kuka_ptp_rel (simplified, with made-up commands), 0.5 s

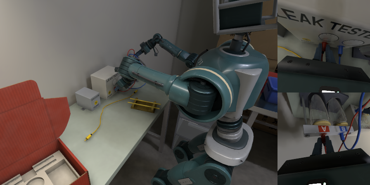R joints 58 27 -20 57 -116 70 142, 701 -271 184, 59 49 -64, -63 78 1, 13. L joints 91 -2 -125 63 -118 52 94, 633 3 50, 62 7 -78, 12 -99 1, 13. Torso joints 367. Base. Camera -79 718 671, 50 -67 -54, -79 -61 3

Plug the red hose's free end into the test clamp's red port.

R: PTP_REL {A1 -1.69, A2 2.27, A3 1.47, A4 8.00, A5 0.90, A6 0.67, A7 3.26}
R: GRIP(0.2)
L: PTP_REL {A1 2.32, A2 1.73, A3 0.64, A4 7.76, A5 -0.73, A6 2.56, A7 3.58}
L: GRIP(0.5)
SET_base({forward 0.8, left 0.1, turn_left 0.02})
